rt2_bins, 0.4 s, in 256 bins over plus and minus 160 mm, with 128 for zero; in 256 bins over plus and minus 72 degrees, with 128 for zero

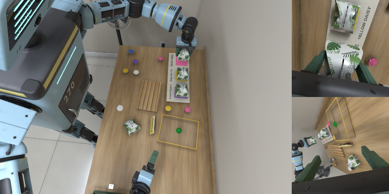R 471 -241 987, 17 80 -58, -11 -56 -82, 100. L 555 433 917, 0 -1 -100, -100 -7 0, 70. Base. Camera 483 -328 1735, -11 46 -88, 98 18 -3

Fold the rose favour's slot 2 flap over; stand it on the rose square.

0 128 128 128 128 128 128 23 129 143 91 129 128 129 99 128 128 128
